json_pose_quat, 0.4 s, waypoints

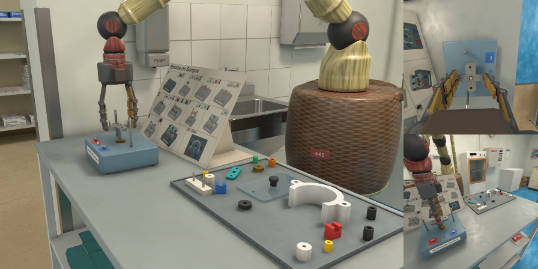R 614 -476 122, 0 1 -100, 92 -38 0, 69. Camera 1337 393 401, -76 -58 -28, -61 79 0
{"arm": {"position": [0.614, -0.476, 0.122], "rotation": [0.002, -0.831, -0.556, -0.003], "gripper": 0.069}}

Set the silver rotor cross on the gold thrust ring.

{"arm": {"position": [0.613, -0.476, 0.096], "rotation": [0.000, -0.831, -0.556, -0.003], "gripper": 0.057}}
